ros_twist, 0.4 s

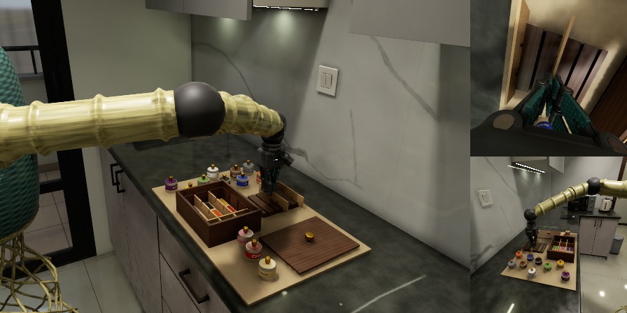R 887 43 57, 1 0 -100, -96 -28 -1, 3. Base. Camera 458 -1013 656, 26 88 -39, 96 -27 3

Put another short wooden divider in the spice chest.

twist: {linear: {x: -0.004, y: -0.002, z: 0.111}, angular: {x: 0.00, y: 0.00, z: 0.02}}
gripper: {position: 0.000}
cmd_vel: {linear: {x: 0.000, y: 0.000}, angular: {z: 0.000}}
